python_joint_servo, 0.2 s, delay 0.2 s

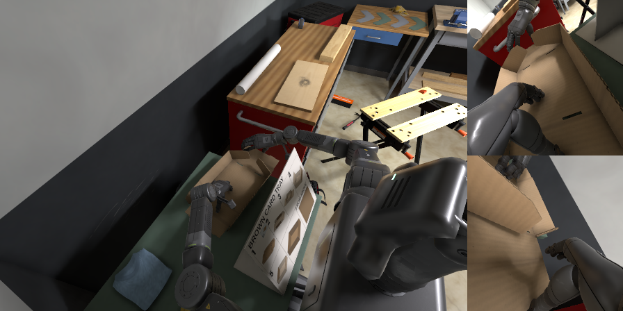R joints -11 61 3 77 123 -31 -96, 446 -541 816, 49 -10 -87, 74 58 35, 96, tips 15 -13 123, 21 104 125, 4 106 125, -12 107 121, -28 103 103. L joints 64 -11 -83 49 83 -50 -36, 446 -223 818, 0 -1 -100, -3 100 -1, 96, tips 15 12 123, 21 -105 124, 5 -104 126, -12 -107 122, -28 -105 102. Torso joints 326. Base. Camera 167 184 1689, 31 -57 -76, -89 -46 -2
right.servo_j([-0.185, 1.057, 0.046, 1.344, 2.147, -0.547, -1.668])
right.gripper.move(0.096)
right.move_thumb(0.015, -0.013, 0.123)
right.move_index(0.021, 0.104, 0.125)
right.move_middle(0.004, 0.106, 0.125)
right.move_ring(-0.012, 0.107, 0.121)
right.move_little(-0.028, 0.103, 0.103)
left.servo_j([1.117, -0.198, -1.449, 0.862, 1.456, -0.866, -0.635])
left.gripper.move(0.096)
left.move_thumb(0.015, 0.012, 0.123)
left.move_index(0.021, -0.105, 0.124)
left.move_middle(0.005, -0.104, 0.126)
left.move_ring(-0.012, -0.107, 0.122)
left.move_little(-0.028, -0.105, 0.102)
torso.move(0.326)
base.move(0.000, 0.000, 0.000)

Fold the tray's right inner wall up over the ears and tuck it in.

right.servo_j([-0.206, 1.075, 0.003, 1.430, 2.117, -0.456, -1.595])
right.move_thumb(0.019, -0.007, 0.125)
right.move_index(0.021, 0.106, 0.125)
right.move_middle(0.004, 0.107, 0.125)
right.move_little(-0.028, 0.105, 0.102)
left.servo_j([1.147, -0.202, -1.482, 0.828, 1.540, -0.887, -0.706])
left.move_index(0.021, -0.106, 0.124)
left.move_middle(0.004, -0.109, 0.125)
left.move_ring(-0.012, -0.106, 0.122)
